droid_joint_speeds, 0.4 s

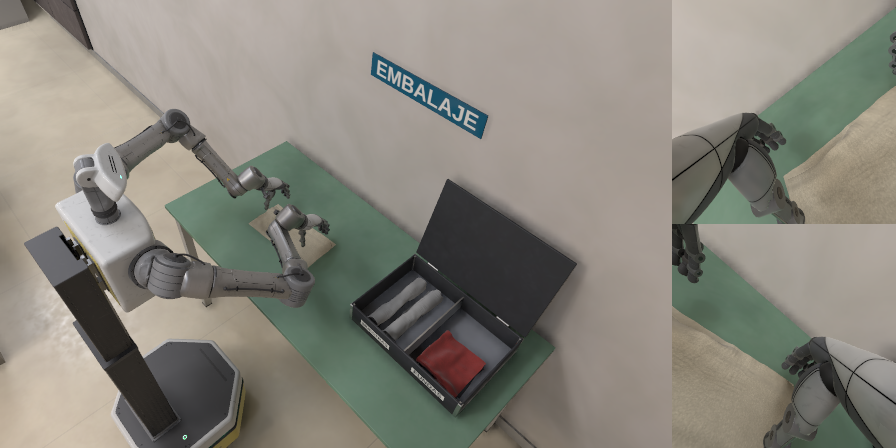R joints 53 38 -73 95 24 -69 76, 708 -123 73, 2 -5 -100, 100 1 2, 91, tips 10 -2 134, 25 104 135, 6 105 135, -11 106 132. L joints 83 39 -114 94 36 -51 108, 722 117 85, 1 4 -100, -100 -3 -1, 93, tips 10 3 134, 25 -105 136, 6 -105 135, -11 -106 131. Torso joints 792. Base. Camera -143 -1110 1603, 47 47 -75, 72 -69 2

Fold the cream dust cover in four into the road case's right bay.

[0.11, 0.08, -0.04, -0.05, 0.27, 0.43, -0.55, 0.32, 0.004, 0.028, 0.000, 0.000, -0.031, 0.000, 0.000, -0.030, 0.000, 0.000, -0.028, 0.000, 0.02, 0.09, -0.02, 0.11, -0.17, 0.27, -0.27, 0.31, 0.006, -0.030, 0.001, -0.001, 0.030, 0.001, 0.000, 0.031, 0.000, 0.000, 0.031, 0.000, 0.000, 0.000, 0.000, 0.000]
